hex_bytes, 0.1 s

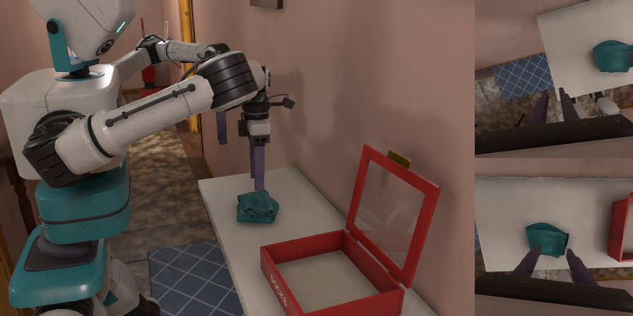R 36 459 929, 0 100 -5, 10 -5 -99, 66. L -63 433 1175, 0 100 -1, 15 -1 -99, 28. Base. Camera 566, -1 39 92, 100 4 0

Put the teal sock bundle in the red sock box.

7F77AC8107F77F98007C67FD7FC7FD800800800C8E800800800
